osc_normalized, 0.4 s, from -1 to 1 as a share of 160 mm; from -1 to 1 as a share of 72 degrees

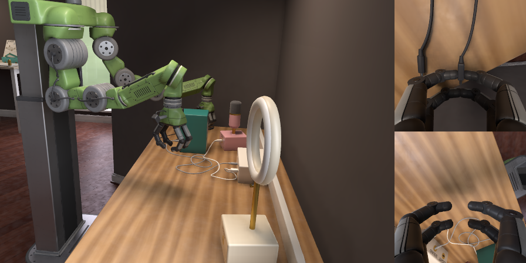R 495 -332 900, 0 0 -100, -86 51 0, 26, tips 19 -21 131, 18 21 130, -18 21 130, -18 -21 131. L 573 439 758, 0 0 -100, -85 53 0, 5, tips 18 11 130, 18 -10 130, -18 -4 129, -18 6 129. Base. Camera 650 -1349 1292, -7 95 -30, 100 8 4

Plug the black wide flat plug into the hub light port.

[0.000, 0.000, 0.000, 0.000, 0.000, 0.000, 0.59, 0.000, 0.000, 0.000, 0.000, 0.000, 0.000, 0.000, 0.000, 0.000, 0.000, 0.000, 0.000, -0.001, -0.003, 0.044, 0.000, 0.000, 0.000, 1.00, 0.000, 0.000, 0.000, 0.000, 0.007, -0.003, 0.000, 0.000, 0.000, 0.000, 0.000, 0.000, 0.000, 0.000, 0.000]
